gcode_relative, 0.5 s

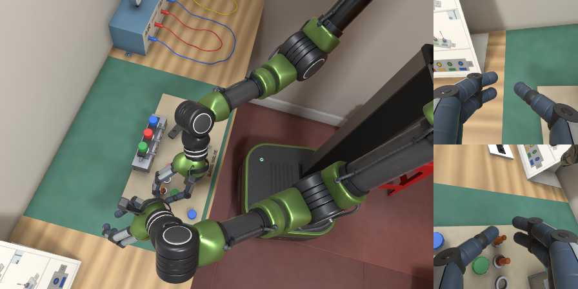R 583 279 89, 53 58 -62, 84 -25 48, 17, tips 0 -18 146, 12 17 146, -12 17 147. L 678 366 161, 73 -2 -68, -21 -95 -21, 20, tips 0 19 145, 12 -19 146, -12 -18 146. Camera 519 484 880, -8 -42 -90, -99 -6 11

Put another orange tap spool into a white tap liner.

T1 G91 G1 X9.6 Y0.7 Z-31.2 A0.0 B0.0 C0.0 S19.8
T1 M100 (index) 0.0 1.4 0.1
T2 G91 G1 X0.1 Y0.0 Z0.0
